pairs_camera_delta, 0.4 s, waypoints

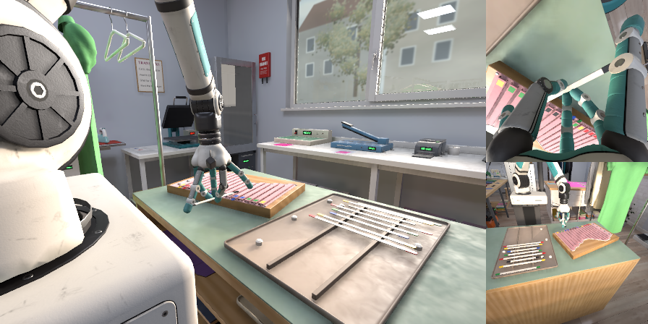R -79 95 669, 5 97 23, -69 -13 72, 9, tips 0 -13 147, 106 -35 135, 8 11 147, -7 10 147, -106 -34 135. Base. Camera 299, -2 -98 -21

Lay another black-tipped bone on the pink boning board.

position x=-42 y=+9 z=+20 rotation rx=-0.3 ry=-12.0 rz=-2.1 grip=-9 thumb thumb_x=+0 thumb_y=+3 thumb_z=-2 index index_x=+3 index_y=-1 index_z=-3 middle middle_x=-1 middle_y=-2 middle_z=-1 ring ring_x=+2 ring_y=-3 ring_z=-1 little little_x=+0 little_y=+0 little_z=+0 | base forward=+0 left=+0 turn_left=+0.0
